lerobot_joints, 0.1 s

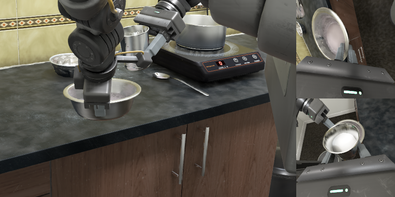R joints 21 103 -45 131 -18 10 -104, 396 -377 227, 46 60 -65, 77 -64 -4, 61. L joints 102 -19 -121 87 -25 -3 -150, 438 -244 150, 9 -55 -83, -14 82 -56, 12. Torso joints 788. Camera 217 661 531, 13 -92 -36, -99 -16 5
{"right_j1.pos": 21.1, "right_j2.pos": 102.6, "right_j3.pos": -45.0, "right_j4.pos": 131.4, "right_j5.pos": -18.0, "right_j6.pos": 10.5, "right_j7.pos": -104.1, "right_grip.pos": 56, "left_j1.pos": 102.3, "left_j2.pos": -19.1, "left_j3.pos": -121.5, "left_j4.pos": 87.2, "left_j5.pos": -25.2, "left_j6.pos": -3.0, "left_j7.pos": -150.4, "left_grip.pos": 11, "t1.pos": 788.2}

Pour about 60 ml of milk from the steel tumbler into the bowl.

{"right_j1.pos": 20.4, "right_j2.pos": 102.5, "right_j3.pos": -46.4, "right_j4.pos": 134.0, "right_j5.pos": -17.6, "right_j6.pos": 8.8, "right_j7.pos": -105.6, "right_grip.pos": 47, "left_j1.pos": 102.3, "left_j2.pos": -19.0, "left_j3.pos": -121.4, "left_j4.pos": 87.5, "left_j5.pos": -25.0, "left_j6.pos": -3.4, "left_j7.pos": -150.4, "left_grip.pos": 0, "t1.pos": 788.3}
